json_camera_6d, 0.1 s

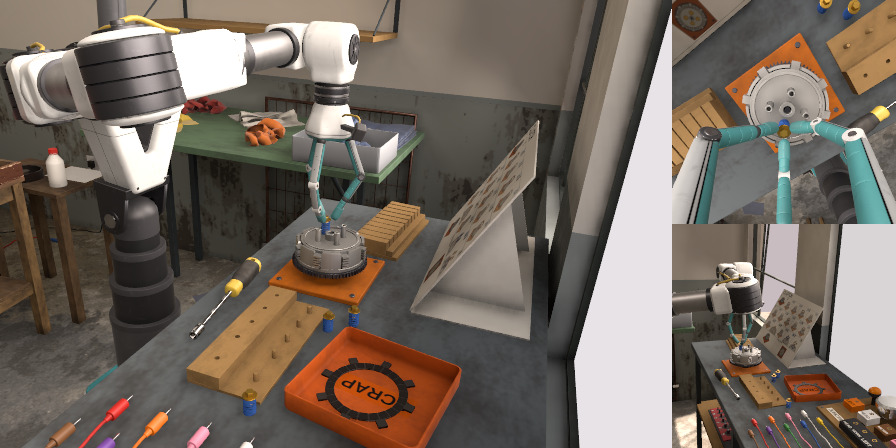R -18 -19 964, -5 92 40, -99 -1 -10, 16, tips 0 -14 200, 13 7 200, -12 8 200. Base. Camera 482, 4 -92 -40
{"arm": {"position": [-0.018, -0.019, 0.964], "rotation": [0.089, 0.401, -0.912, -0.995, -0.008, -0.100], "gripper": 0.016, "thumb": [0.000, -0.014, 0.200], "index": [0.013, 0.007, 0.200], "middle": [-0.012, 0.008, 0.200]}, "base": [0.000, 0.000, 0.000]}

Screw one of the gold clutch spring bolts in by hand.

{"arm": {"position": [-0.018, -0.016, 0.966], "rotation": [0.701, 0.314, -0.640, -0.711, 0.248, -0.658], "gripper": 0.016, "thumb": [0.000, -0.015, 0.200], "index": [0.013, 0.008, 0.200], "middle": [-0.012, 0.008, 0.200]}, "base": [0.000, 0.000, 0.000]}
